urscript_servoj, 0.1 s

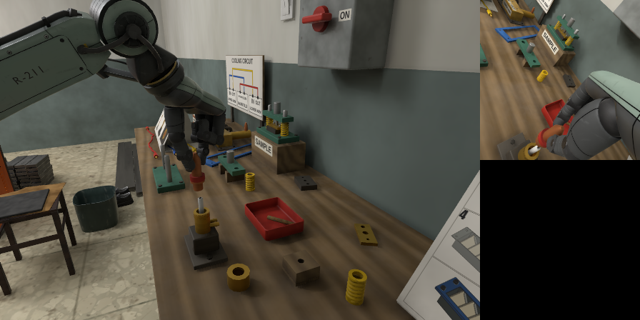R joints -24 3 110 17 -78 -26, 498 269 206, 1 1 -100, 62 78 2, 5, tips 19 38 149, 22 71 150, 8 54 76, -13 51 67. Torso joints 827. Camera 562 -252 396, 4 93 -35, 100 -5 -3
servoj([-0.4191, 0.0519, 1.9137, 0.2934, -1.3697, -0.4478])
rq_move(243)
set_thumb([0.019, 0.038, 0.149])
set_index([0.022, 0.071, 0.150])
set_middle([0.008, 0.054, 0.076])
set_ring([-0.013, 0.051, 0.067])
set_torso([0.827])

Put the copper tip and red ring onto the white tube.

servoj([-0.4010, 0.0532, 1.8923, 0.3050, -1.3680, -0.4788])
rq_move(255)
set_thumb([0.021, 0.052, 0.145])
set_index([0.024, 0.057, 0.146])
